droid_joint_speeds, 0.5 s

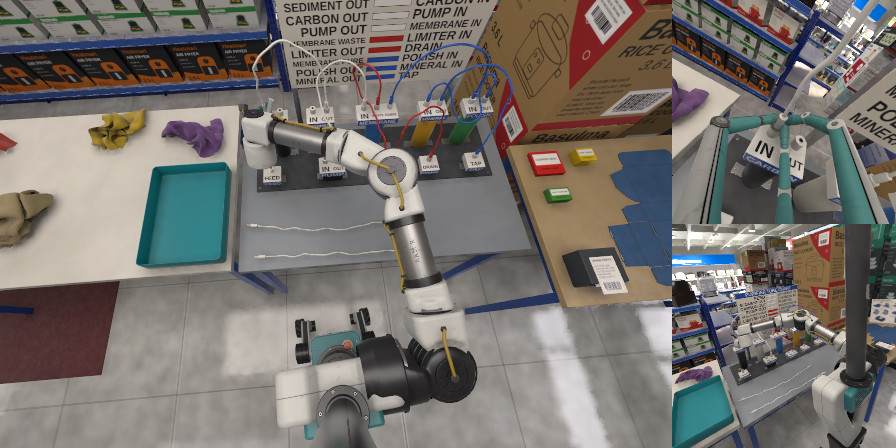R joints 114 1 -108 64 -134 59 -3, 885 107 1004, 91 -2 -41, -4 -100 -3, 4, tips 0 -16 198, 5 2 197, -3 3 197. Torso joints 242. Base. Camera 155 -12 1739, 35 -6 -93, -16 -99 0

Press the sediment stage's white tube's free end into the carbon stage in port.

[0.01, -0.01, -0.06, 0.00, 0.01, -0.03, 0.05, 0.67, 0.000, -0.007, 0.008, -0.031, 0.013, -0.016, 0.027, 0.015, -0.013, -0.002, 0.000, 0.000, 0.000]
